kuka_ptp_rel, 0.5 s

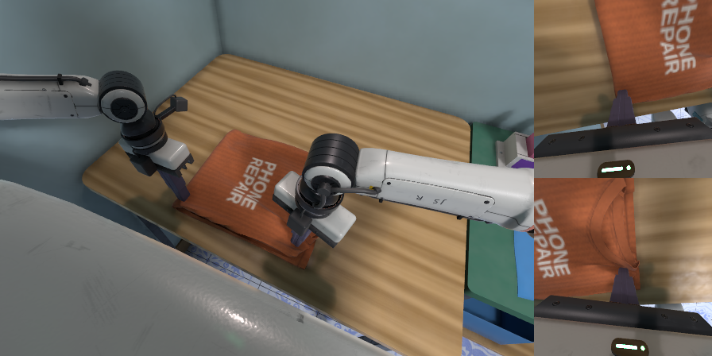R joints 78 7 -98 100 -104 79 -68, 348 53 819, 0 6 -100, -30 -95 -6, 0. L joints 79 81 -100 122 82 -70 39, 337 334 827, -1 -10 -100, -5 -99 10, 0. Torso joints 363. Base. Head 24 54. Camera 136 30 1322, 53 24 -81, 41 -91 0

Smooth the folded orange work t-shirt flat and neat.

L: PTP_REL {A1 -0.50, A2 0.51, A3 -0.10, A4 -1.04, A5 -0.90, A6 -0.27, A7 -1.25}
